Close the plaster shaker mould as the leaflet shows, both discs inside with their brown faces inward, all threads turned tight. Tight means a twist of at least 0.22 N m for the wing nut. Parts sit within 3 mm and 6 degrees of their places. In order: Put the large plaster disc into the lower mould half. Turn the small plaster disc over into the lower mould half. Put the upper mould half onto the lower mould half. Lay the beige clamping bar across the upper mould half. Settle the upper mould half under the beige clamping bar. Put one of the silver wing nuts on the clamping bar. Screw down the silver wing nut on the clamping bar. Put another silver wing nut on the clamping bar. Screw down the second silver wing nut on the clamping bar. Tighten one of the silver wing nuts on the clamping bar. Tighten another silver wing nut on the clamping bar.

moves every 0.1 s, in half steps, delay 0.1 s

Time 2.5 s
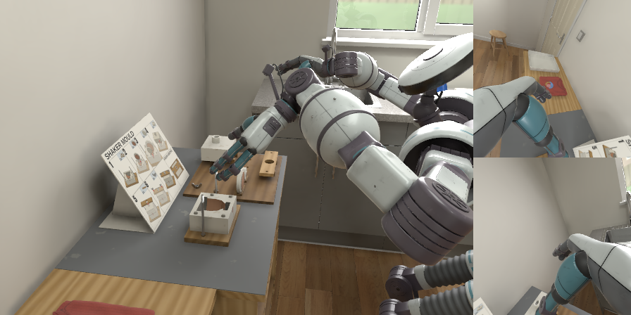C524 R547599664415552502490479597119t521486652i530630654m506630655e663617719 L494608499433563539525470592119t521513652i530370654m506370654e581597405

hold
R500496500 L500498500
R500488500e496500499 L502490500e506484499
R502478500e495496497 L502478500e510466498
R502470500e497486496 L502468500e512454498
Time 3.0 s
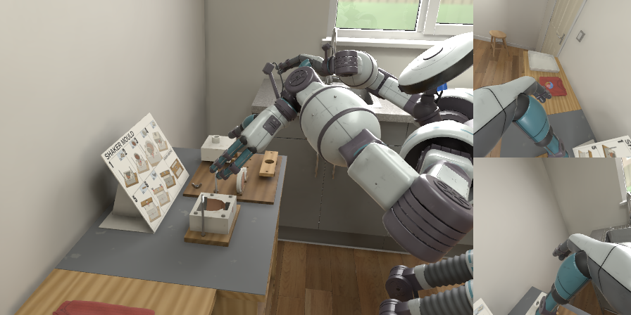C524 R547597664415552502490479597119t521486652i530630654m506630655e663617719 L494606499433563539525470592119t521513652i530370654m506370654e582596405

R502462500e497476496 L502462500e514444499
R502456500e495474495 L500454500e516436499
R500452500e495470495 L500452500e514436501
R500458500e497470496 L500458500e512444500
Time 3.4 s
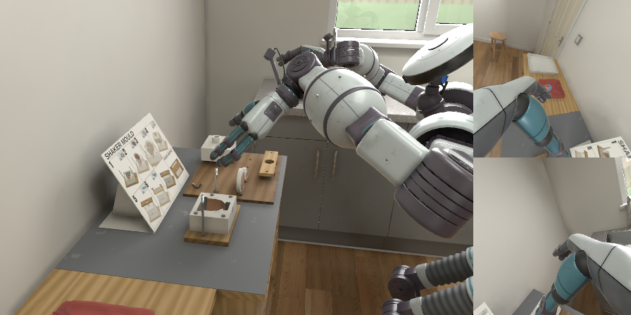C524 R548587664415552502490479597119t521486652i530630654m506630655e661613718 L494597499433563539526470592119t521513652i530370654m506370654e585584405

R500466498500500502500e501470496 L500466500500500502500e510452498
R500462498e504466497 L500462500e510448498
R500454500e501460496 L500454500e512438500
R500454500e501460496 L502452500e513438502
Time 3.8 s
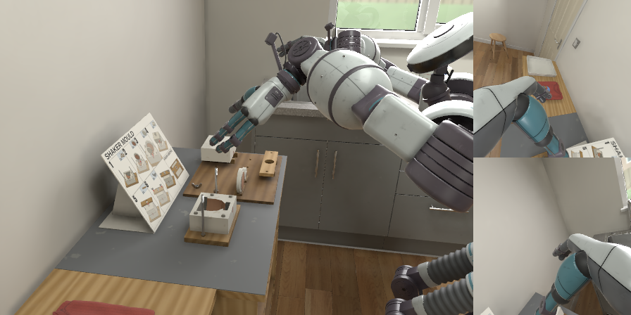C524 R548578663414551502490479597119t521486652i530630654m506630655e661606717 L494588499432562539526470592119t521513652i530370654m506370654e587572405

R500458500e501462496 L502458500e510444500
R500458500e503462495 L500458500e510444500
R500456500e504458497 L500456498e513440502
R502456500e504460497 L500458498e513442502
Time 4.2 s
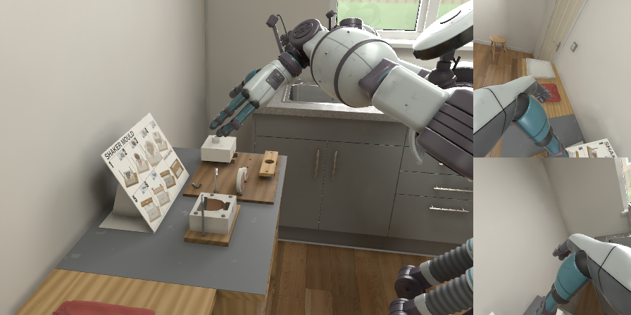C524 R548568663414551502490479597119t521486652i530630654m506630655e662597716 L495578499432562539526471592119t521513652i530370654m506370654e590558405

R502460500e504464497 L502460500e510446500
R502458500e505460495 L502456500e511442502
R500458500e508458497 L500458500e511442502
R500456500e507458495 L500456500e513442502
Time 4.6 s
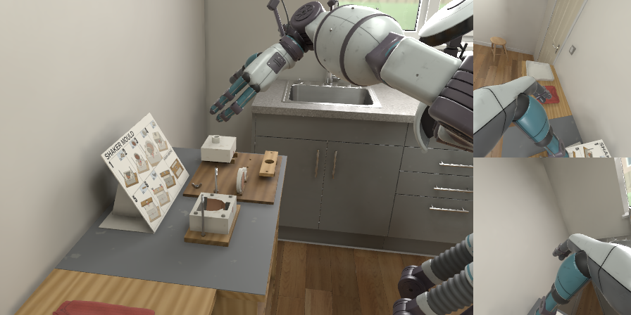C524 R548559663414551502490479597119t521486652i530630654m506630655e662588715 L495569499432562539526471592119t521513652i530370654m506370654e592546406

R500460500e507460495 L502460500e513442502
R502458500502500502500e509460494 L502458500e513440502
R502458500e511460494 L500460500e513440502
R502460500e511458494 L500460500e513438502
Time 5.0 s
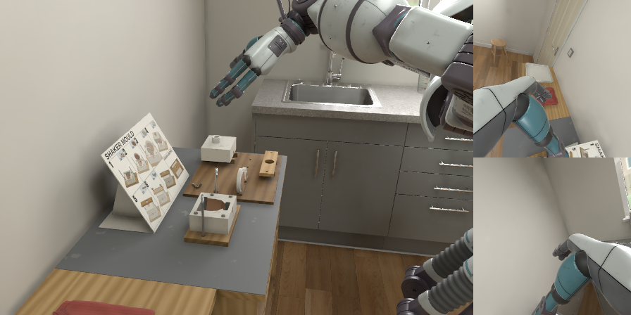C524 R548550663414551503490478597119t521486652i530630654m506630655e664579714 L495560499432562539526471592119t521513652i530370654m506370654e595533406

R500460500e511456494 L502458500500500502500e515434503
R500460500e513456492 L502460500e515434503
R502460500e515456491 L500460500e515430505
R500464500e517458491 L500462500e516428507
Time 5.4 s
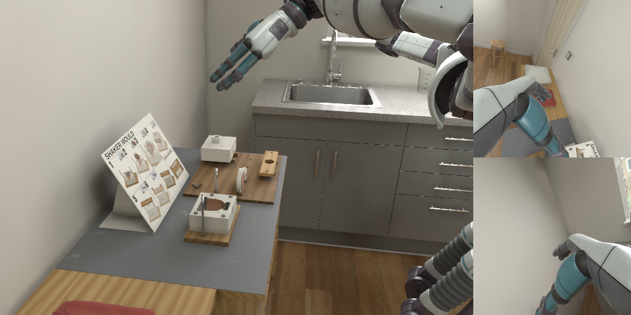C524 R548541663414551503490478597119t521486652i530630654m506630655e666569713 L495551499431561539526471592119t521513652i530370654m506370654e598519407

R498470502e516460489 L500470500500500498500e514428510
R496480503498500498500e518466488 L498478500e510430510
R496492503e514476489 L496488501500500498500e506444511
R494504503500500498500e507494495 L494500503500500498500e502466510
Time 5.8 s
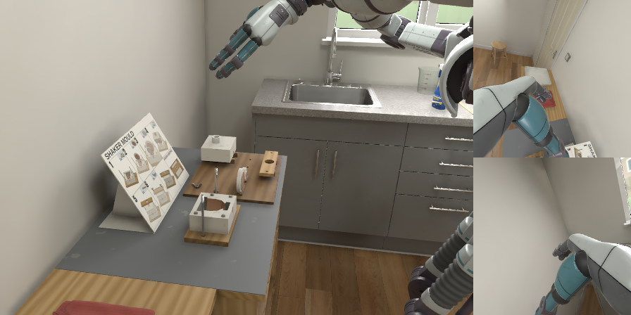C524 R548535663414551502490479597119t521486652i530630654m506630655e670561711 L495544499432562539526470592119t521513652i530370654m506370654e600503409

R496512501 L496510503e497490507
R498500500500500500500
L500494498500500500500
hold
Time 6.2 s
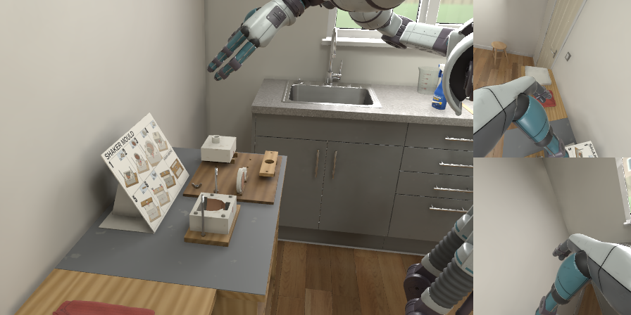C524 R547537664415552502490479597119t521486652i530630654m506630655e671561710 L494546500433563539525471592119t521514652i530370654m506370654e600498411

hold
B502502502
B507507508
B513514516
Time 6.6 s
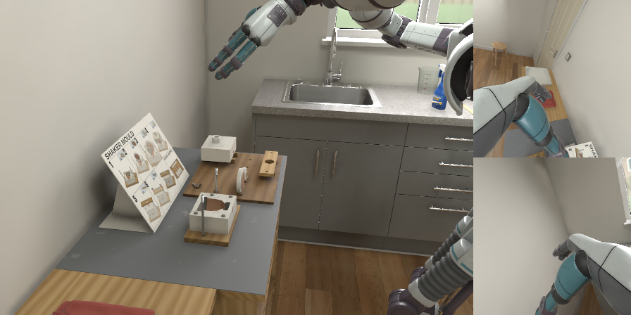C524 R547536663415552502490479597119t521486652i530630654m506630655e671560710 L494545498432563538525471592119t521514652i530370654m506370654e600498410

R489500494 B519521523
B525527529
B529532534
B531534537
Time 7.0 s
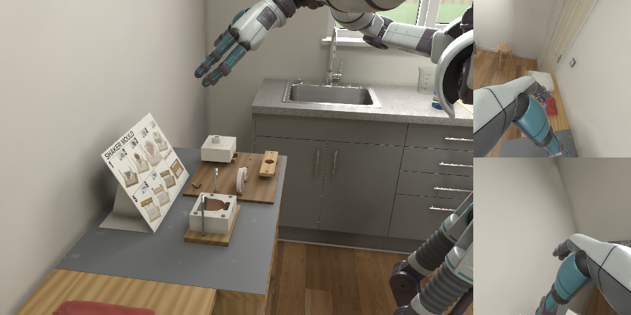C524 R525536648415552495482479596119t521486652i530630654m506630655e649560704 L485546479430563533518471594119t521514652i530370654m506370654e598498401

B531535537
B530534537
B528531534
B525527530
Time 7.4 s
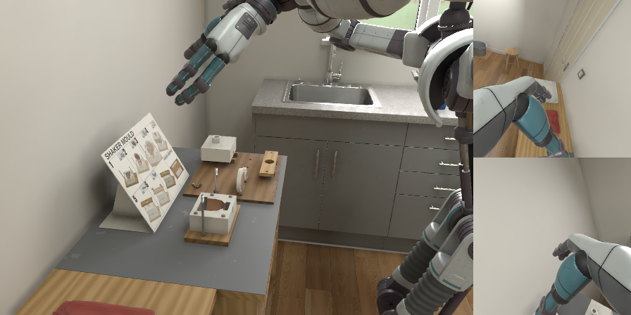C524 R495536621416552486471479594119t521486652i530630654m506630655e612560691 L475546449426563525507470595119t521514652i530370654m506370654e596499384

B520522524
B515516518
B508509510
hold
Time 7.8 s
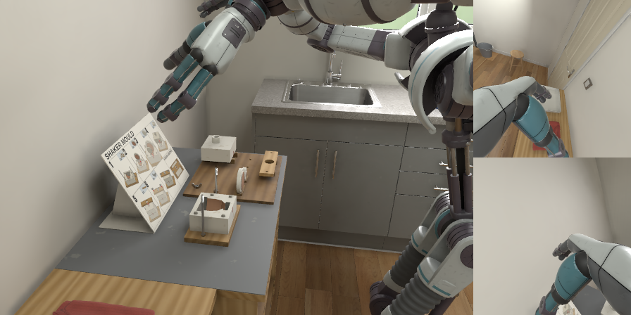C524 R478537603417553481465479591119t521486652i530630654m506630655e588560680 L470546430425563520501470595119t521514652i530370654m506370654e596499373

hold
hold
hold
hold
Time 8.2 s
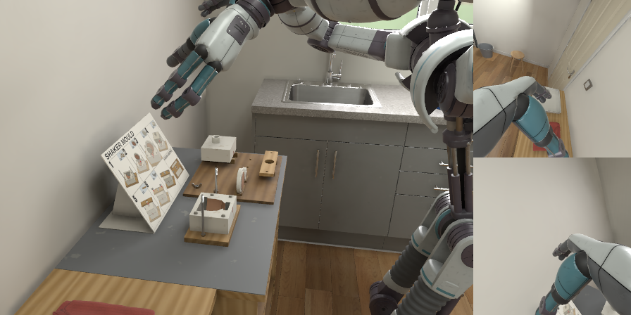C524 R480536604417552480465479591119t521486652i530630654m506630655e587560680 L472545431425563520501471596119t521514652i530370654m506370654e597498372

hold
L498500498
hold
hold
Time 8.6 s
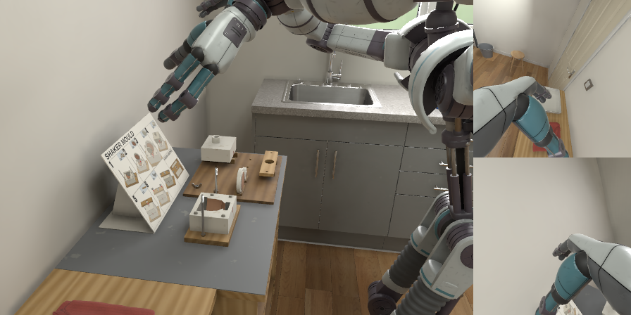C524 R479536603417552480465479591119t521486652i530630654m506630655e587560680 L470546430425563520501471596119t521514652i530370654m506370654e596498372

hold
R498502500
R496508500498500498500
R494518502494502494500
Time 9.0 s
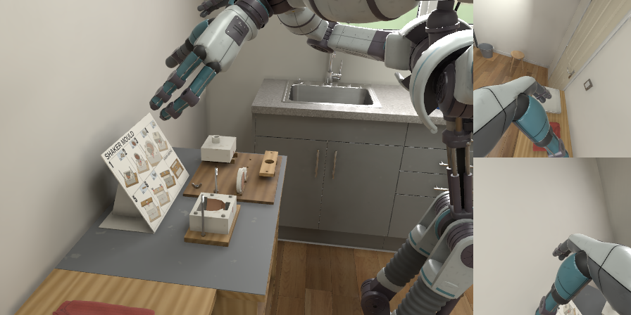C524 R479536603417552480465479591119t521486652i530630654m506630655e587560680 L471546431425563520501471596119t521514652i530370654m506370654e596498372

R492532505491502489500e500498500
R487546507487502485500e504496502
R487560511483504481500e502498500
R487572513480508476500e502500500
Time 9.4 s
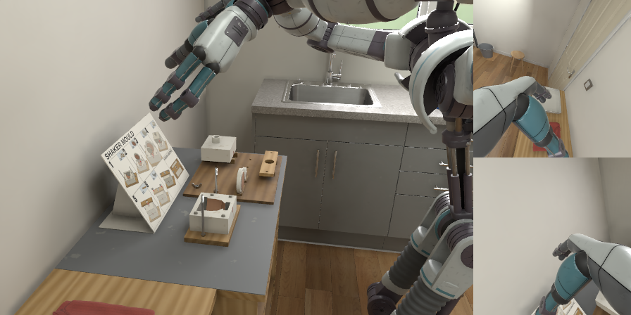C524 R477545604422558477465490593119t521486652i530630654m506630655e587561680 L471545430425563520501471596119t521514652i530370654m506370654e596498372

R487586515476510470500e500500500
R489594515472512468500e502498500
R497606518471516464500e502500502
R505606518467518461500e502500502
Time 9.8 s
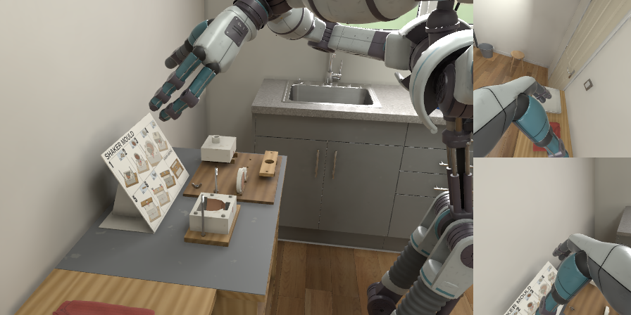C524 R475565607434569471474515595119t521486652i530630654m506630655e588561680 L471546430425563520501471596119t521514652i530370654m506370654e596498372

R511610519465522459500e502502502
R519610520465526457500e502500500
R527610518465530455500e502498500
R533608519466534453500e502500500
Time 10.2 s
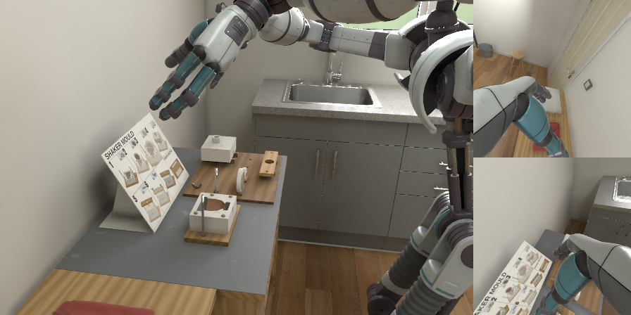C524 R479590611450578462500545590119t521486652i530630654m506630655e589561681 L471545431425563520501471596119t521514652i530370654m506370654e597498372

R539602517466536451500e500502500
R543590515468538451500e502500500
R547584514470542451500e500500500
R547570512470542451500e502500500
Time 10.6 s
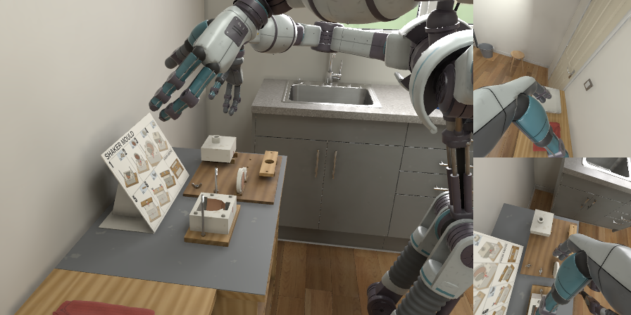C524 R489612614466581453543558569119t521486652i530630654m506630655e590562681 L471546431425563520501471596119t521514652i530370654m506370654e596498372

R547562510472542452500e500502500
R543548509474542454500e502500502
R540542507477542456500e502502502
R534532507479540458500e502502500
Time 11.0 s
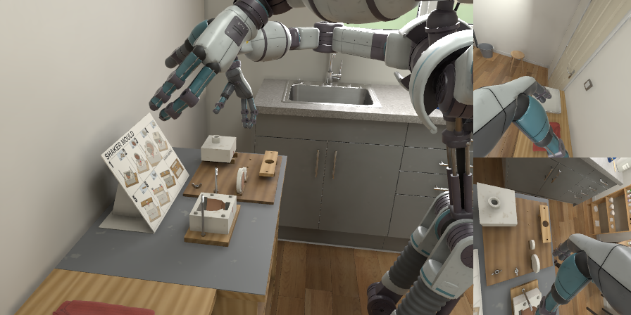C524 R499625615478580445580548537119t521486652i530630654m506630655e591562682 L471546431425563520501471596119t521514652i530370654m506370654e596498372

R529522508481536460500e502500500
R525518508481534462500e502502500
R521516508483532467500e502504502
R515508507486528471500e502502502
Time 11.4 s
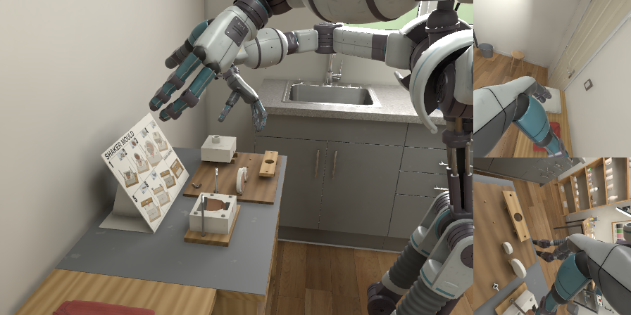C524 R506630616484578439597524506119t521486652i530630654m506630655e591563682 L471546431425563520501471596119t521514652i530370654m506370654e596498372

R513506507488524473500e500502500
R508502507490520477500
R506500504491516483500
R506504502495512488500e500500500
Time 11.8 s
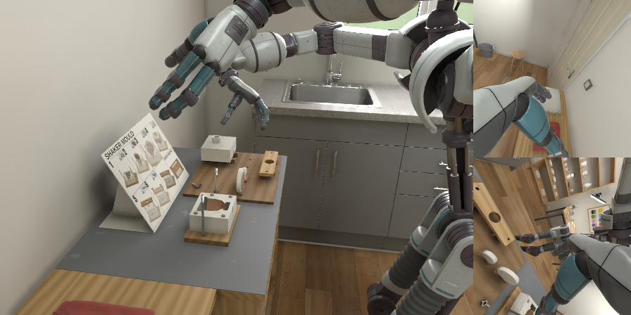C524 R508630618487575435599505487119t521486652i530630654m506630655e592563682 L471545431425563520501471596119t521514652i530370654m506370654e597498372

R502500502497508492500
hold
hold
R500500500
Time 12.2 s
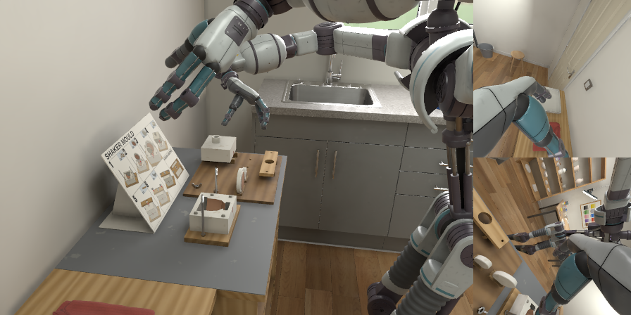C524 R509630618488575434598500482119t521486652i530630654m506630655e592563682 L471546431425563520501471596119t521514652i530370654m506370654e596498372

hold
hold
R502524502t500503501i500497501m500497500
R502550506t500506501i500494501m500493500
R499582508t500509501i500491501m500491500
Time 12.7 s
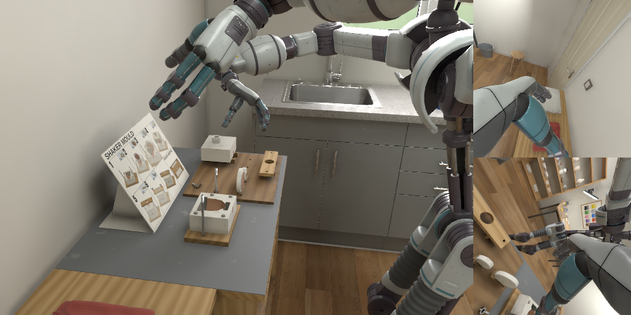C524 R509634618488575434598500482119t521488652i530628654m506628654e592564682 L471546430425563520501471596119t521514652i530370654m506370654e596498372

R497600508t500510500i500491500m500490500e487536491
R500610504t500510500i500491500m500490500e483538489
R498600500500500502500t500510500i500490500m500489500e483538487
R498572496t500510500i500490500m500489500
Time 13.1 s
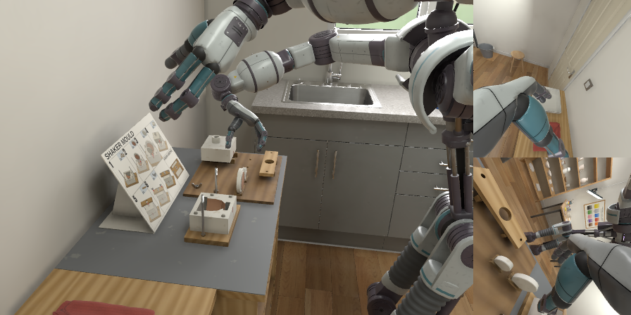C524 R509656619489574434598500483094t522501653i530615655m506615654e589572680 L471546431425563520501471596119t521514652i530370654m506370654e596499372

R499542492t500511500i500490500m500489500
R501520492t500511500i500490500m500489500
R500510496t500511500i500489500m500490500
Rt500510500i500489500m500490500
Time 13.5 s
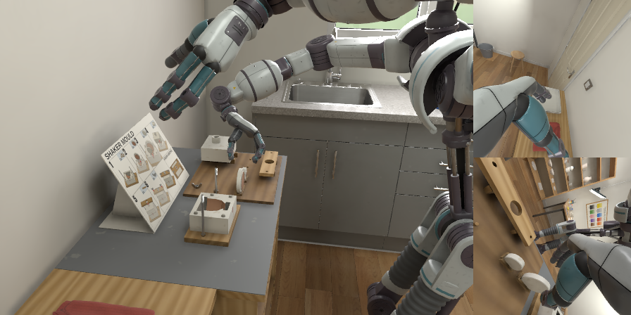C524 R509664618488574434598500483066t522515653i530601655m506601655e587577678 L471545430425563520501471596119t521514652i530370654m506370654e596498372

Rt500509500i500494500m500494500
Rt500507500i500495500m500495500
Rt500502500i500496500m500496500
Rt500502500
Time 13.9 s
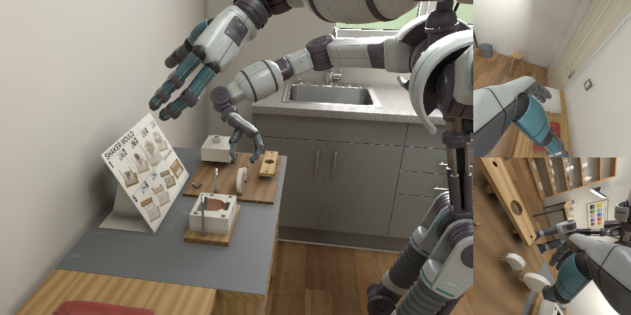C524 R509664618488574434598500482047t522525653i530592655m506592654e587577678 L471546431425563520501471596119t521514652i530370654m506370654e596498372

R500502498t500505499i500495499
R499514490t500502500i500496500m500498500
R497530482500498498500t500504500i500495500m500495500
R496538478i500495500m500495500
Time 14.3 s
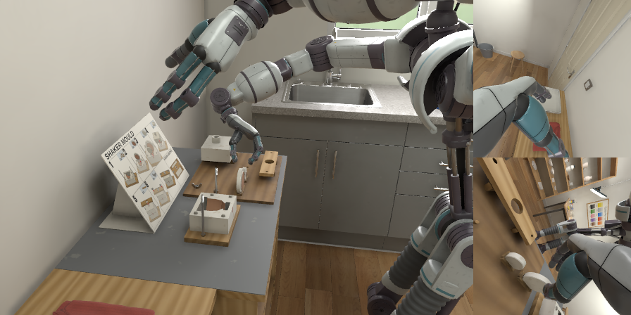C524 R509666617488574434598500483039t522528653i530586655m506589654e586578677 L471545431425563520501471596119t521514652i530370654m506370654e596498372

R496538476t500504500i500494500m500495500
R498536478t500504500i500495500m500495500
R497532482t500504500i500495500m500495500
R499518490t500504500i500494500m500495500
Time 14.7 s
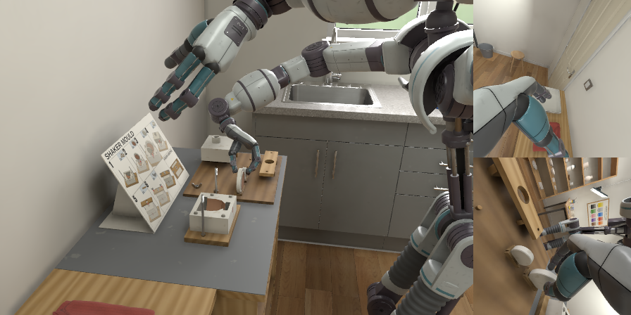C524 R508675612489574434599499483028t522532653i530580655m506582655e583582674 L471546431425563520501471596119t521514652i530370654m506370654e596498372

Rt500504500i500495500m500495500
Rt499504500i500494500m500495500
Rt499504500i500494500m500495500
Rt500504500i500494500m500495500
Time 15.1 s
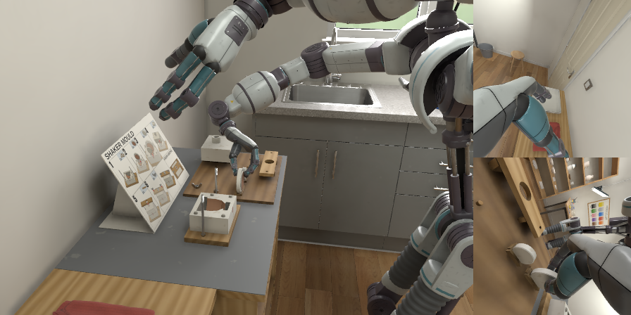C524 R508676611489574434599500483017t521537653i530573655m506576655e582583673 L471545431425563520501471596119t521514652i530370654m506370654e596498372

Rt500499500i500499499m500495500
Rt500499500m500495500
Rt500508498i500493498m500499499
Rt502519495i500487497m500498498
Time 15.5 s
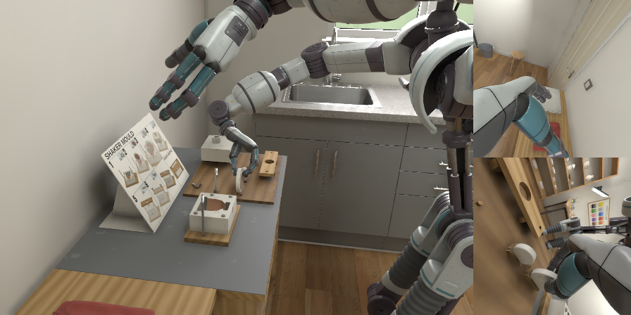C524 R508676611489574434599500483015t521536654i530571654m506570655e582583674 L471546431425563520501471596119t521514652i530370654m506370654e596498372

Rt503528491i500482494m500494496
Rt503528491i499481493
Rt503526491m500492496
Ri498481492
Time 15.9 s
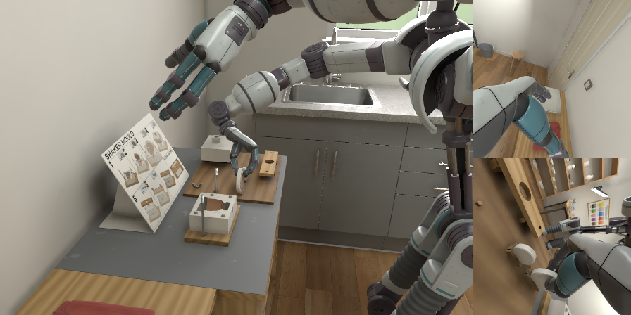C524 R508676611489574434599500483011t521539653i530570655m506571654e582583674 L471546431425563520501471596119t521514652i530370654m506370654e596498372

Rt503526491
R498496500
R500478500
R498454498
